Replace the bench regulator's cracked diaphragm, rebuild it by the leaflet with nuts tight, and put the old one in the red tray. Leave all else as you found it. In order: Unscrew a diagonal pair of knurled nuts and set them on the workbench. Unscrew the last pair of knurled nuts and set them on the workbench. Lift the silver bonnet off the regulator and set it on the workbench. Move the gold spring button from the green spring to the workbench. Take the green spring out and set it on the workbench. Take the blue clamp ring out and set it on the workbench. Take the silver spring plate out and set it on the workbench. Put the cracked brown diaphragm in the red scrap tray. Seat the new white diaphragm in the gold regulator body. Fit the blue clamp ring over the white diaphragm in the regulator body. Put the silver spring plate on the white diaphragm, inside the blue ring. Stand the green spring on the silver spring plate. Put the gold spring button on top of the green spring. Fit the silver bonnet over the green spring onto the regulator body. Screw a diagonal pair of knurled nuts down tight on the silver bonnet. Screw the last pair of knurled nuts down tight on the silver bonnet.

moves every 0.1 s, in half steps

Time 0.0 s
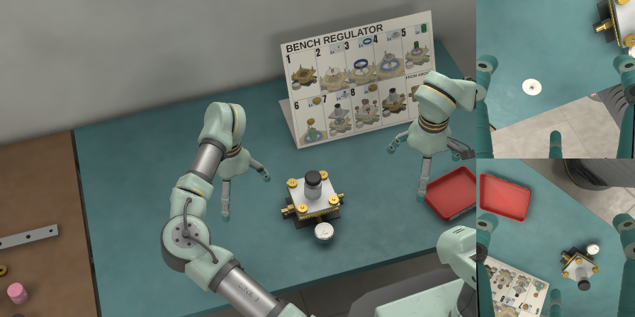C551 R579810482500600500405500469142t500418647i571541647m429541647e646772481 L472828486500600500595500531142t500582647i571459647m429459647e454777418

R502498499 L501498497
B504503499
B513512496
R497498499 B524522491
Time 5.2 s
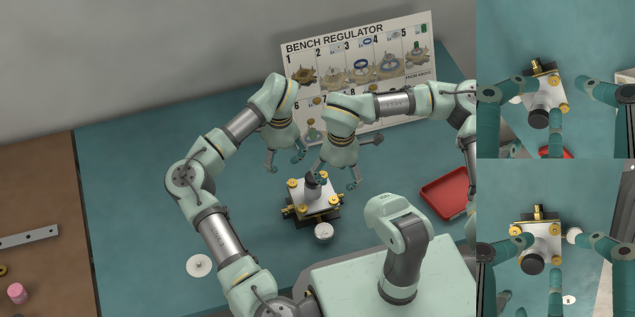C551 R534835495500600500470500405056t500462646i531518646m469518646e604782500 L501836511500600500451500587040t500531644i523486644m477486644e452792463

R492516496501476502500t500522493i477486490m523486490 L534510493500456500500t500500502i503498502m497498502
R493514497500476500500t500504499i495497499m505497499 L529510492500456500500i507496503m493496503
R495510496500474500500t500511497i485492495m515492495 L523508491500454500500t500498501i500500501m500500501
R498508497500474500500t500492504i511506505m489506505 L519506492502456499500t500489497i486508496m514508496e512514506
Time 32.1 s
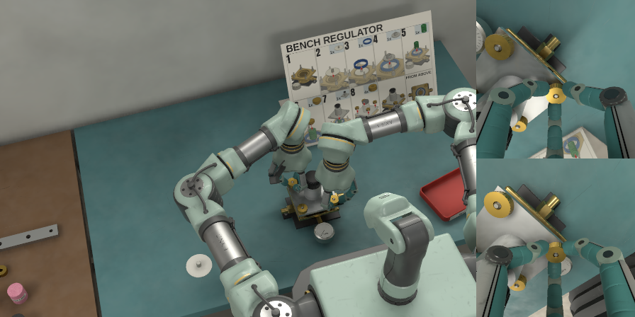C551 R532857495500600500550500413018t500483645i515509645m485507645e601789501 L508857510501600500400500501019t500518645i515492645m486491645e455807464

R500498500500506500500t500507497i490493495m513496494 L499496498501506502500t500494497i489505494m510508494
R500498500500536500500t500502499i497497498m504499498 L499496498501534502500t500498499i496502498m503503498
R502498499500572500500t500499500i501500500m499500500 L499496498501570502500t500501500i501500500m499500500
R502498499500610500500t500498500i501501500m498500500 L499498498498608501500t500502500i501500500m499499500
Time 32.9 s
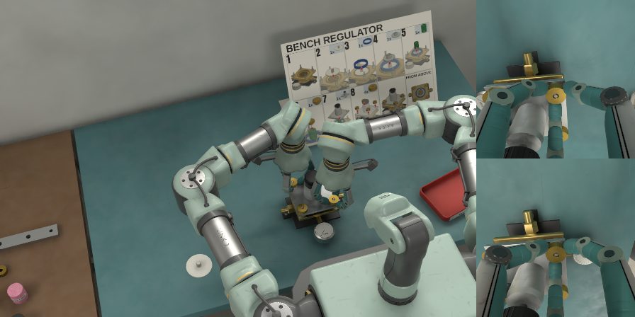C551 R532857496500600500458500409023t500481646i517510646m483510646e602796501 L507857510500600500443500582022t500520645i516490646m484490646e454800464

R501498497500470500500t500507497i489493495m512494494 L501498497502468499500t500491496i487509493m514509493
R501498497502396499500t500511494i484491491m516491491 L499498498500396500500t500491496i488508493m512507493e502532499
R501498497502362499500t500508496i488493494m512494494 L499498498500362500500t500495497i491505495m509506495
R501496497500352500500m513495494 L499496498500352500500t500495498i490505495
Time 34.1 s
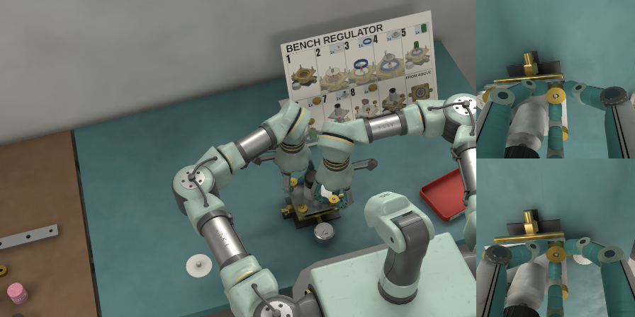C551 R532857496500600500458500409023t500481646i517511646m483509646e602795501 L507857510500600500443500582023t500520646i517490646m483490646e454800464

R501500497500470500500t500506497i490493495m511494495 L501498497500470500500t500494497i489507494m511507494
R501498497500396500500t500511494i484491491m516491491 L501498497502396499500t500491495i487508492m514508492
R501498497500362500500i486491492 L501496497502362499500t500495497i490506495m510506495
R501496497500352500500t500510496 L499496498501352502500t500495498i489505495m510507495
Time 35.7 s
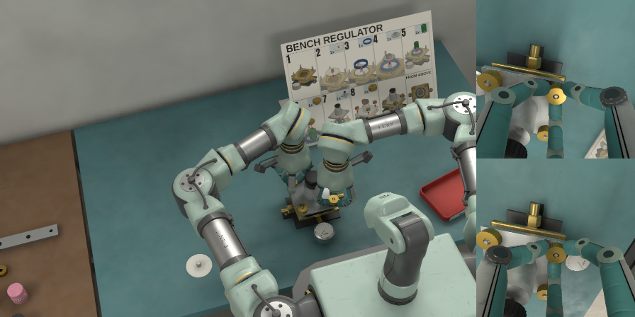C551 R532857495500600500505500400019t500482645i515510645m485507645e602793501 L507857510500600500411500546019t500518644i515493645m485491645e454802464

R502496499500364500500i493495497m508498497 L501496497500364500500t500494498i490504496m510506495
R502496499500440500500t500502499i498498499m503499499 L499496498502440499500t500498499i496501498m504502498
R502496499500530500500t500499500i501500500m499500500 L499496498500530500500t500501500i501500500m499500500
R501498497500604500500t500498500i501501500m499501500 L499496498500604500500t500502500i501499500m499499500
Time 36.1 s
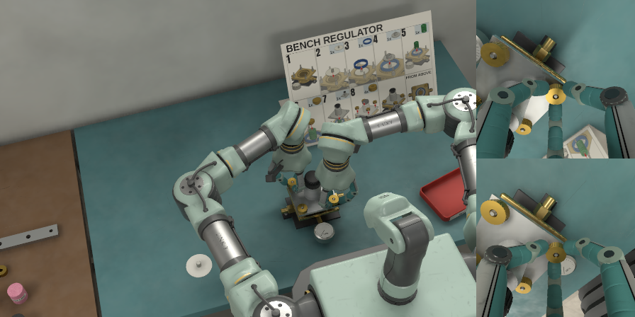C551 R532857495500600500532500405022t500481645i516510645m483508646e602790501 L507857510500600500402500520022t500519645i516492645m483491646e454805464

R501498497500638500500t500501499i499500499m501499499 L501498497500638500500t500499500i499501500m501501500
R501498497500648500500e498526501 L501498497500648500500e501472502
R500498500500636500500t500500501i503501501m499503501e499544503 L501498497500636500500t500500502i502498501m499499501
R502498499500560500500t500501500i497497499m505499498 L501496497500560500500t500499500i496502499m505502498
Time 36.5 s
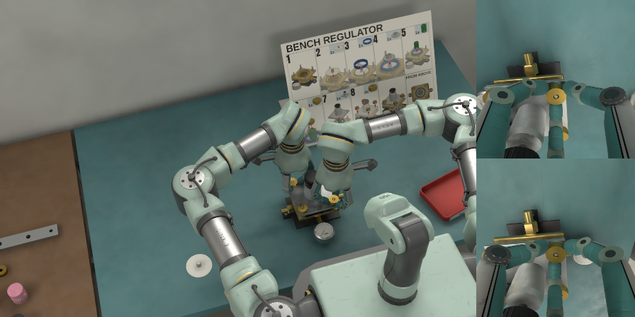C551 R532857496500600500458500409023t500481645i517511645m483509646e602794501 L507857510500600500443500582023t500519646i517491646m483490646e454800464

R501498497500470500500t500506498i490493496m511495495 L501496497500470500500t500494497i489506495m511506494
R501498497500396500500t500509496i487492493m513493493 L501498497500396500500t500491495i486507493m514508492
R501496497500362500500t500506498i491494496m510495496 L501498497502362499500t500494497i491504495m510506495
R501496497500352500500m510497496 L501496497502350499500i491503496
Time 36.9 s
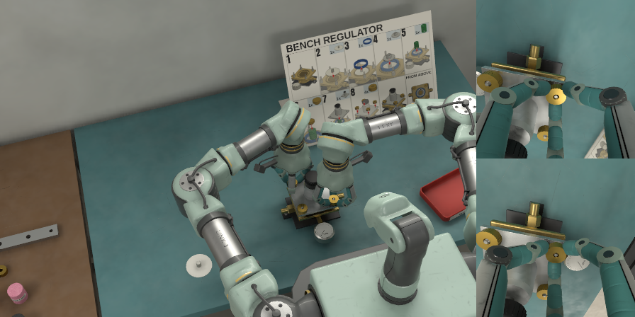C551 R532857495500600500505500400019t500482645i515510645m485507645e602793501 L507857510500600500411500546019t500518645i515493645m485491645e454802464

R502496499500364500500t500504498i494495497m508497497 L502496499500364500500t500496498i492502496m507505496
R502498499500440500500t500502499i498498499m503499499 L502496499500440500500t500499499i497501499m503502499e509522503
R502498499501530502500t500499500i501500500m499500500 L502498499500532500500t500501500i501500500m499500500
R502498499501604502500t500498500i501501500m499501500 L501498497501604502500t500502500i501499500m498499500
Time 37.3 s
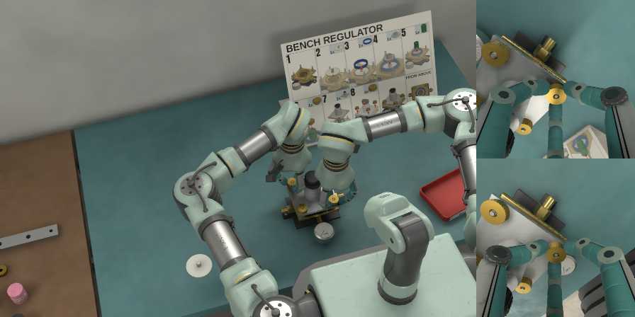C551 R532857495500600500532500405022t500481645i516510645m483508645e602790501 L507857510500600500402500520022t500519645i516493645m483491646e454805464

R502498499500638500500t500501499i499500499m501499499 L499498498501638502500t500499500i499500500m501500500
R501498497500648500500 L501498497500648500500
R499498498500636500500t500500502i502501501m499502501 L499496498500636500500t500499502i502498501m498499501
R499498498500560500500t500501500i497497499m505498498 L499496498500558500500t500499500i496502498m504502498
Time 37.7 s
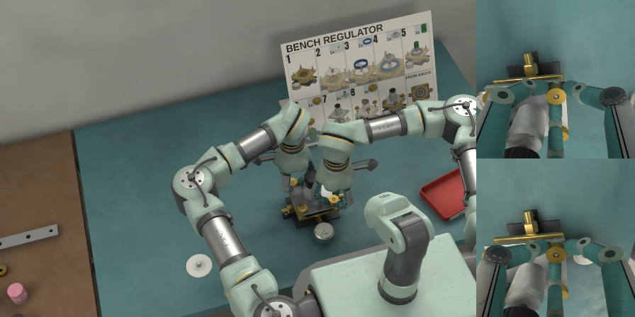C551 R532857496500600500458500409023t500481646i517511646m483509646e602795501 L507857510500600500443500582023t500520646i517491646m483490646e454800464

R501498497500470500500t500507497i490493495m512495495 L501496497500468500500t500494497i489506495m510506495
R501498497500396500500t500511494i484490491m516491491 L501498497500396500500t500489494i483509491m516510491
R501498497500362500500t500506498i491494496m509496496 L501498497500362500500t500494497i490505495m509506495
R501496497500352500500t500505498 L501496497500352500500t500495498i490503496e508542502
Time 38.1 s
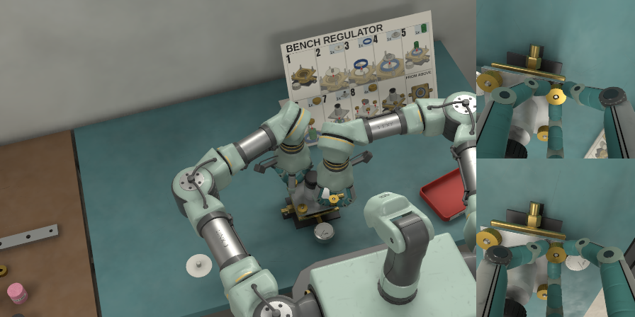C551 R532857495500600500505500400019t500482645i515510645m485507645e602793501 L507857510500600500411500545019t500518645i515493645m485491645e454801464

R502496499500364500500t500504498i493495497m508498497 L502496499500364500500t500496498i492502496m507505496
R502496499500440500500t500502499i497498499m503499499 L502496499500442500500t500499499i497501499m503502499
R502498499500530500500t500499500i501500500m499500500 L502496499500530500500t500501500i501500500m499500500
R502498499500604500500i501500500m499501500 L499496498500604500500t500502500i501499500m498499500
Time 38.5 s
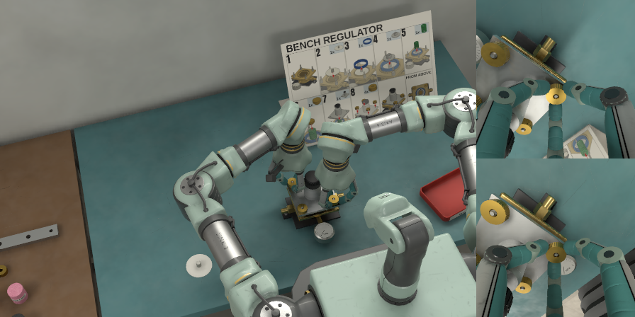C551 R532857495500600500532500405022t500481645i516510646m483507645e602790501 L507857510500600500402500520022t500519645i516493645m483491646e454805464

R502498499500638500500t500501499i499499499m501499499 L499498498500638500500t500499500i499500500m501500500
R501498497500648500500 L501498497500648500500
R501498497502636499500t500500502i502501501m499502501 L501498497500636500500t500500501i502498501m498499501
R501498497502560499500t500501500i496497498m505499498 L501498497500558500500t500499499i495502498m504502498
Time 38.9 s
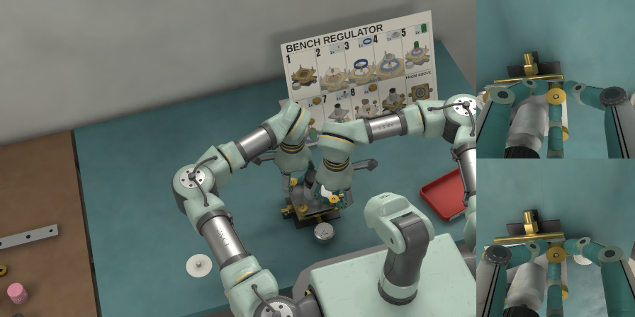C551 R532857496500600500458500409023t500481646i517510646m483509646e602795501 L507857510500600500443500582023t500520646i517491646m483490646e454799464

R501498497500470500500t500507497i489493495m512495495 L501498497500468500500t500493497i489506495m510506495
R501498497500396500500t500511494i484490491m516491491 L501496497500396500500t500491496i486507493m513508493e507532503
R501498497500364500500t500506497i491494496m509495496 L501496497502364499500t500494497i490505495m509506495
R501496497500364500500m509497496 L502496499502364499500i490503496
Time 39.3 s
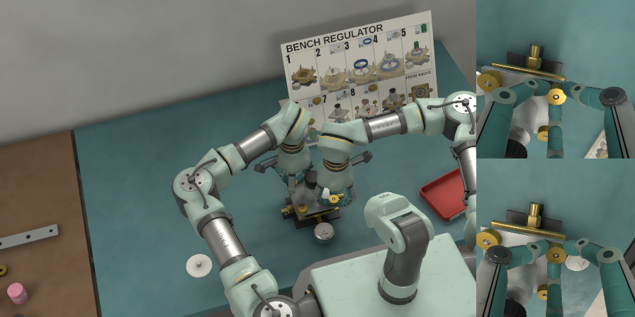C551 R532857495500600500505500400019t500482645i515510645m484506645e602792501 L507857510500600500411500546019t500518645i515493645m485490645e454802464

R501496497500378500500t500507497i491493495m512497495 L501496497500378500500t500493497i488504494m510507494
R502496499500414500500t500508497i489491494m513496494 L499496498500416500500t500492496i487505493m512508493
Rt500507497i490492495m512497495 L499496498500452500500t500493497i488504494m510508494
Rt500506498i492493496m510498496 Lt500495498i490503496m508507496
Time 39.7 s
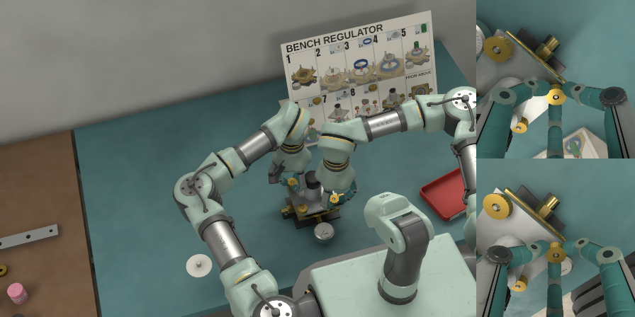C551 R532857495500600500549500413019t500482645i515509645m485507645e601788501 L507857510500600500400500502019t500518644i515493645m485491645e454806464

hold
Lt500494498i489503495m509507495
Rt500506497 Lt500493497i487505494m511509494
R501498497500518500500t500503499i496497498m505498498 L502496499501520502500t500496498i493503497m506505497
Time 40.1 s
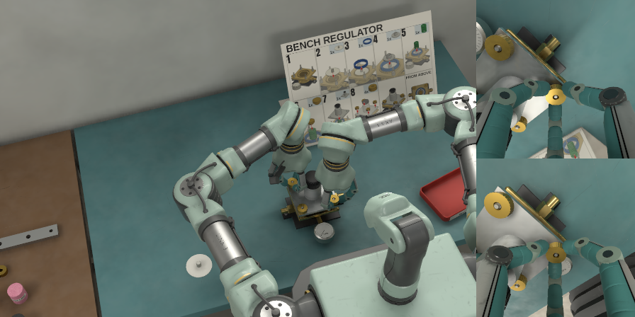C551 R532857495500600500549500413019t500482645i516509645m485508645e601788501 L507857510500600500400500501019t500518645i515492645m485490645e454806464

R501498497500552500500t500499500i499500500m500499500 L502496499501552502500t500501500i500501500m501500500
R501498497500590500500t500498500i501501500m499501500 L502496499501590502500t500502500i502499500m499499500
R502498499500622500500t500498500i502501500m498501500 L501498497500622500500m499499500
R502498499500640500500t500501500i500500499m500501500 L501498497498640501500t500499500i499501500m501500500
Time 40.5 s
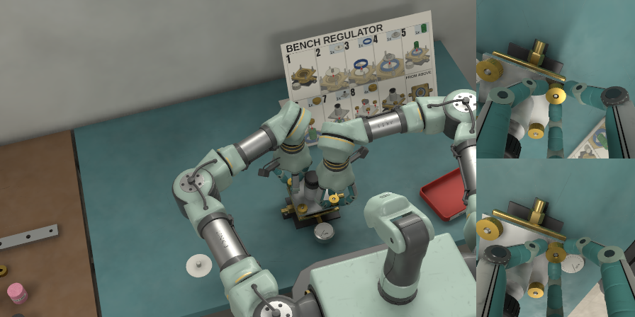C551 R532857495500600500503500400023t500480646i517510646m483508645e602791501 L507857510500600500412500547023t500520645i517491646m483490646e454803464

R501498497500648500500t500501500i499499500m501500500e504546502 L501498497498648501500
R501498497500600500500m501501500 L501498497500600500500t500502501i499500500m501501500
R501498497500512500500t500505498i492495497m508497497 L501496497500512500500t500497499i492504496m507505497
R499498498502428499500t500510496i486492493m514493493 L501498497500428500500t500491496i486507493m513508493
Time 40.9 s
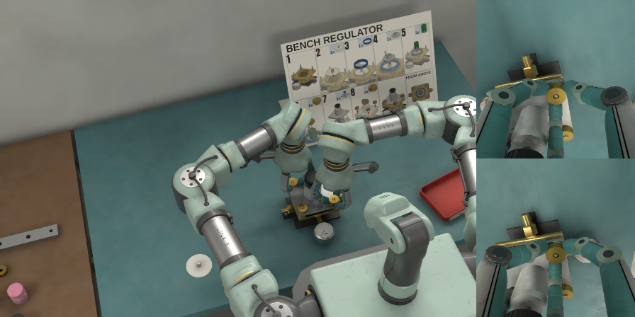C551 R533857495500600500460500408020t500482645i516509645m484508645e602796502 L507857510500600500440500580020t500520645i516492645m485491646e454798464

R499498498502376499500t500511495i485491492m515492492 L499496498502376499500t500492497i490505495m509505495e507538503
R499498498500362500500i486492492 L499496498502362499500
R501496497500366500500 L501496497502366499500i490504495m509507495
R501496497500404500500t500505498i493496497m507496497 L501496497500402500500t500497499i495502498m505504498
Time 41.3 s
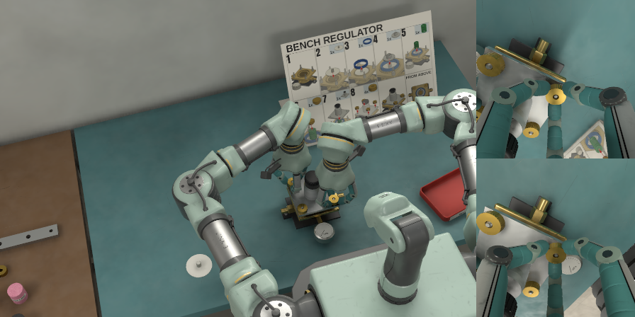C551 R532857496500600500531500405018t500482645i515509645m485508645e601790501 L507857510500600501402500521019t500518645i515493645m485490645e454804464

R501494497501458502500t500499500i500500501m501500500 L501494497500458500500t500501500i500501500m500501500
R501496497500524500500t500498500i501501500m499501500 L501494497500524500500t500502500i502499500m499499500
R501496497500582500500t500497500i502501500m498502500 L501496497500582500500t500502500i502499500m498499500
R501496497500622500500t500501500i499499499m501500500 L501496497500622500500t500499500i499500500m501501500
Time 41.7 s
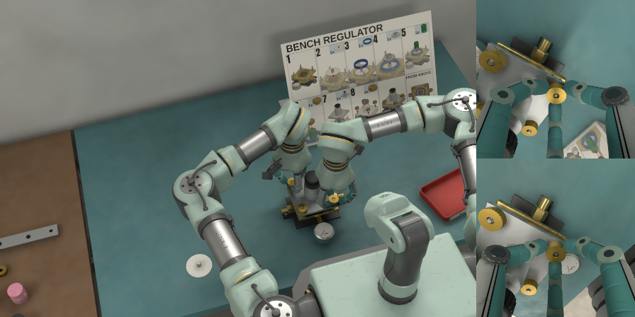C551 R532857495500600500519500402024t500479645i517510646m483509645e601790501 L507857510500600500405500532024t500521645i517492646m483489646e454804464

R502498499500642500500 L501498497500642500500
R502498499501628502500t500502501i498499501m502500501 L499496498500628500500t500498501i498499501m501502501
R502498499500592500500t500501500i498499499m502499499 L499498498500592500500t500500501i498500499m502502499
R501498497500528500500t500505498i491495496m508495496 L499498498500528500500t500495498i491504496m509505496
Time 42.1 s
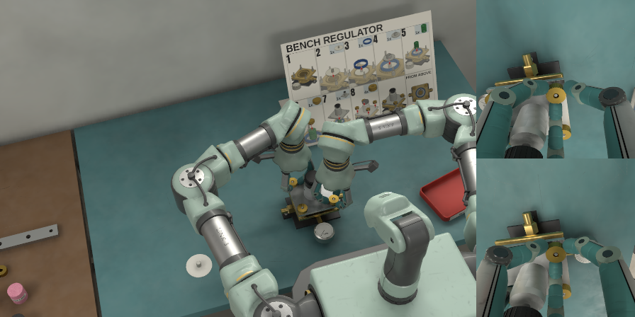C551 R533857495500600500456500410021t500481646i516509646m484509646e602795501 L507857510500600500444500583022t500520646i516492646m484491646e454798464

R501498497500456500500t500510494i485492491m514491491 L501498497500456500500t500490495i485508492m515509491
R499496498500414500500t500511494i484492491m515491491 L501496497500414500500t500488494i485509492m516509491
R499492498500412500500 L501492497500412500500t500493497i491505495m511506494
R499492498500410500500i486493492 L502492499500410500500t500492496i489505494m512507493
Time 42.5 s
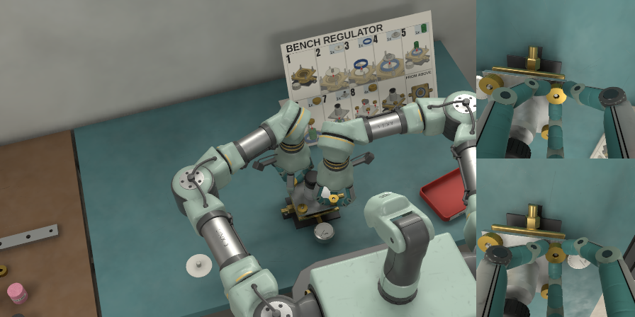C551 R532857495500600500493500400018t500482645i515508645m485508645e602792501 L507856510500600500417500556019t500518645i515493645m485491646e454800464

R501492497500396500500 L501494497500394500500t500491495i487506493m514508492e506530501
R501494497500394500500 L501494497500394500500t500489495i485507492m515509491
R501494497500414500500 L501496497500416500500
R501494497500448500500 L501494497500448500500t500490495
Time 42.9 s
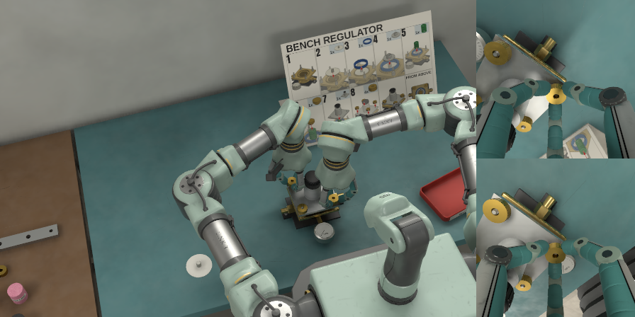C551 R532856495500600500544500410018t500482645i515508645m485508645e601788501 L507856510500600500400500508018t500518645i515493645m485491645e454804464

hold
L501496497t500494497i490504495m510506495
hold
hold
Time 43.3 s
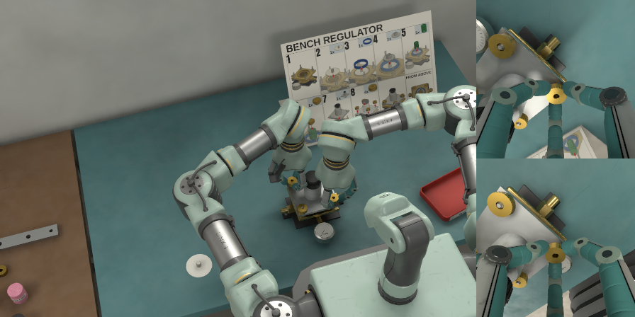C551 R532856495500600500549500413018t500482645i515508645m485508645e601787501 L507856510500600500400500500019t500518645i515493645m485491646e454805464

R501494497500512500500 L501494497500512500500
R501488497500524500500 L501488497501526502500
R501476497500534500500 L501476497501536502500
R502468499501538502500 L499466498500540500500
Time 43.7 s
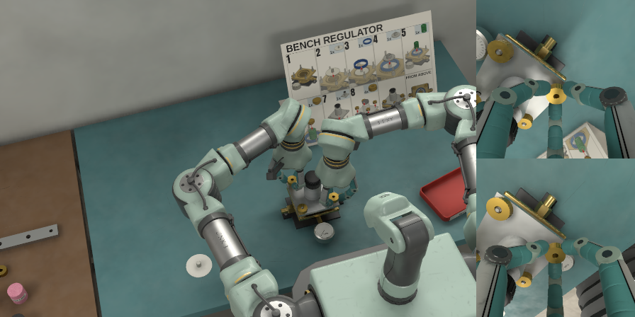C551 R532854495500600500538500408018t500482645i515508645m485508645e602787501 L507854510500600500401500514019t500518645i515493645m485491646e454803464

R512464496501540502500 L490464502500540500500
R526472492500540500500 L475472505500540500500
R549494486500540500500 L450494513500540500500
R571520480500540500500 L429520517500540500500
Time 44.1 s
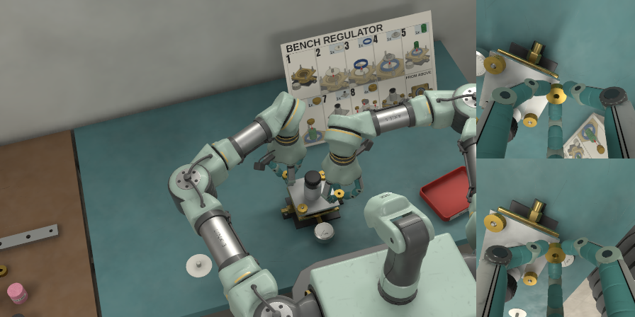C551 R537851494500600500517500401018t500482645i515508645m485508645e605786501 L503851511500600500406500535019t500518645i515493645m485491646e453798463

R588548476500540500500 L414546523500540500500
R592566475499540498500 L411564525500540500500
R582572477499540498500 L420572521500540500500t500493497m511507494
R565570482499540498500 L435570516500540500500
